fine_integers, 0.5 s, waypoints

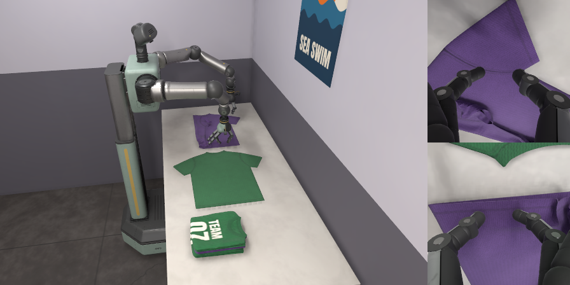R 516 -57 835, 0 1 -100, -100 0 0, 36, tips 0 -27 145, 23 102 129, 0 26 147, -23 102 130. L 626 288 882, 0 -1 -100, 44 -90 1, 36, tips 0 28 145, 23 -101 130, 0 -26 147, -23 -103 129. Base. Camera 204 -1762 1939, 12 83 -54, 99 -15 -1
51598,-5689,83468,-22158,22200,70,3579,0,-2748,14490,2303,10241,12938,0,2602,14664,-2303,10217,12952,62575,28801,88210,30553,7055,29,3589,0,2764,14495,2303,-10125,13046,0,-2594,14675,-2303,-10269,12896,0,0,0

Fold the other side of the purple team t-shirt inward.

55437,-5620,83843,-22165,22196,71,3707,0,-2782,14518,2303,10271,12910,0,2639,14667,-2303,10247,12925,66515,30009,86702,27362,15302,44,3569,0,2767,14496,2303,-10344,12898,0,-2585,14640,-2303,-10261,12905,18,0,-2
